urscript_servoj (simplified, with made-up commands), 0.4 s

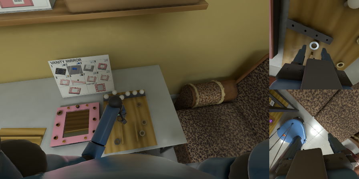R joints 99 -8 117 0 -109 -76, 32 -511 116, 0 0 -100, -40 -92 0, 94. L joints -16 -4 102 0 -98 40, 400 123 55, 0 0 -100, 40 -91 0, 54. Torso joints 772. Base. Camera 100 3 884, 54 3 -84, 5 -100 0
right: servoj([1.7317, -0.1364, 2.0403, -0.0029, -1.9051, -1.3215])
right: rq_move(0)
left: servoj([-0.2829, -0.0634, 1.7721, -0.0013, -1.7135, 0.6980])
left: rq_move(108)
set_torso([0.772])
set_base([0.000, 0.000, 0.0000])

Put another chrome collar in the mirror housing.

left: servoj([-0.2807, -0.0621, 1.7610, 0.0029, -1.7020, 0.6957])
set_base([0.000, 0.000, -0.0003])
